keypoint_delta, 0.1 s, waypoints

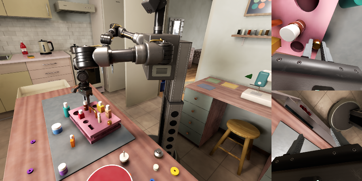R -259 371 1180, 0 100 0, 100 0 5, 80. L -343 488 809, 0 100 -1, -75 1 66, 24. Base. Camera 1413, 1 43 90, 100 -2 0

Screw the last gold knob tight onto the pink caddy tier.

R500500500500499500500499502 L500501502516499501485499499 B500500500
